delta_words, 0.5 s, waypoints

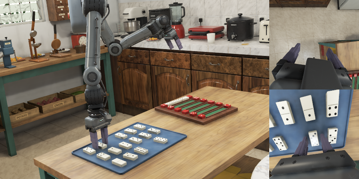R -194 591 1344, 0 100 0, -68 0 -73, 44. L 248 377 2356, 39 91 14, 49 -7 -87, 94. Base. Camera 1434, -2 27 96, 100 8 0

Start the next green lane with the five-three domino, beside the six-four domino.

R up 5 tipaway 0 close 44 L right 0 B500500500
